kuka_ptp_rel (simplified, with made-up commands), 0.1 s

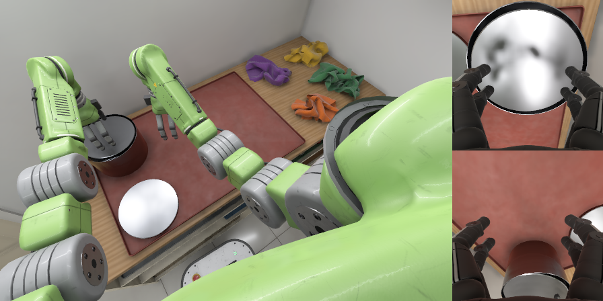R joints -11 28 27 61 114 155 -31, 600 -95 169, 0 0 -100, -91 41 0, 108, tips 18 -62 147, 18 62 146, -18 62 146, -18 -62 147. L joints -6 47 24 30 136 125 -38, 681 130 170, 0 0 -100, 100 -1 0, 108, tips 18 62 147, 18 -62 147, -18 -62 147, -18 62 147. Torso joints 804. Base. Head -30 60. Camera 93 -33 784, 43 -25 -87, -50 -87 0

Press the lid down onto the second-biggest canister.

R: GRIP(108.6)
L: PTP_REL {A1 -0.02, A2 0.65, A3 -0.99, A4 -0.23, A5 0.53, A6 -0.89, A7 0.55}
L: GRIP(108.5)
